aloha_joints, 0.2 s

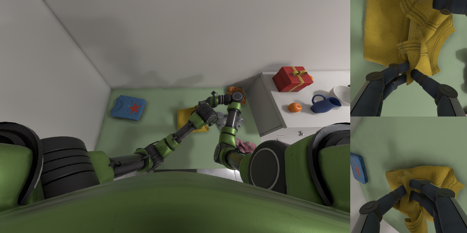R joints 20 9 89 80 -105 96, 516 -178 876, 5 61 -79, -8 -78 -61, 2, tips 0 -11 145, 12 9 146, -12 7 147. L joints -54 14 100 7 -84 152, 385 -174 878, 10 19 -98, 18 -97 -17, 2, tips 0 11 146, 12 -7 147, -12 -8 146. Torso joints 619. Base. Head 0 64. Camera 95 -2 1603, 43 0 -90, 0 -100 0
[-0.939, 0.243, 1.741, 0.128, -1.457, 2.658, 0.01, 0.000, 0.011, 0.146, 0.012, -0.007, 0.147, -0.012, -0.008, 0.146, 0.341, 0.160, 1.560, 1.391, -1.837, 1.677, 0.02, 0.000, -0.011, 0.145, 0.012, 0.009, 0.146, -0.012, 0.007, 0.147, 0.619, 0.000, 0.000, 0.000, 0.002, 1.121]

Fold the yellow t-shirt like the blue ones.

[-0.943, 0.258, 1.642, 0.129, -1.385, 2.693, 0.00, 0.000, -0.010, 0.135, 0.012, 0.010, 0.139, -0.012, 0.006, 0.140, 0.371, 0.178, 1.439, 1.401, -1.847, 1.580, 0.00, 0.000, 0.009, 0.135, 0.012, -0.005, 0.140, -0.012, -0.009, 0.139, 0.619, 0.000, 0.000, 0.000, 0.003, 1.120]
